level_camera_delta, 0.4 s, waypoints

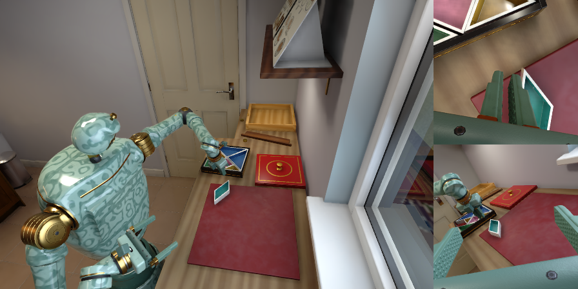R -218 644 483, 71 7 70, 68 20 -70, 110. L -26 820 963, 24 95 18, 62 0 -79, 9. Base. Camera 903, -4 56 83, 100 7 0

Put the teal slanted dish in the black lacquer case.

R500500500 L493507425497489503501 B500500500
